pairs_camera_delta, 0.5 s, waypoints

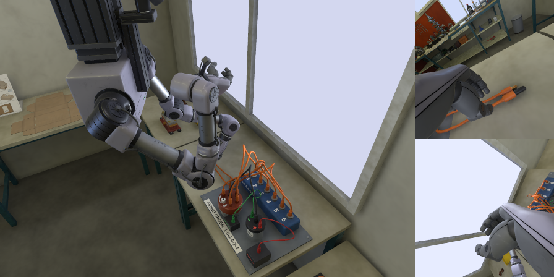R 43 -241 974, 6 -69 72, 81 46 37, 29, tips 15 24 124, 22 69 125, 5 69 126, -11 40 66, -27 37 59. L 41 110 1599, 2 73 68, 78 -44 45, 24, tips 15 -28 124, 22 -66 125, 5 -66 125, -11 -40 66, -27 -38 59. Base. Camera 1983, -6 -77 -64

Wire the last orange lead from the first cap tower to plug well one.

R: position x=+0 y=+0 z=+0 thumb thumb_x=+0 thumb_y=+0 thumb_z=+0 index index_x=+0 index_y=+1 index_z=-1 middle middle_x=+0 middle_y=+0 middle_z=+0 ring ring_x=+0 ring_y=+0 ring_z=-1 little little_x=-1 little_y=+0 little_z=+0 | L: position x=-14 y=-8 z=+36 rotation rx=+0.9 ry=+0.7 rz=+1.7 grip=-1 thumb thumb_x=+0 thumb_y=+0 thumb_z=+0 index index_x=+0 index_y=-1 index_z=+0 middle middle_x=+0 middle_y=-1 middle_z=+0 ring ring_x=+0 ring_y=+0 ring_z=+0 little little_x=+0 little_y=+0 little_z=+0 | base forward=+0 left=+0 turn_left=+0.0
